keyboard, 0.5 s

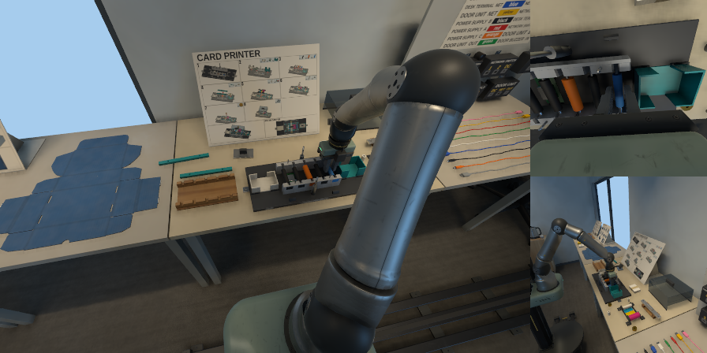R 239 619 553, 0 100 0, 98 0 20, 20. Base. Head -11 50. Camera 671, 0 77 64, 100 0 0

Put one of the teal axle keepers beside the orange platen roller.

> r13 z5
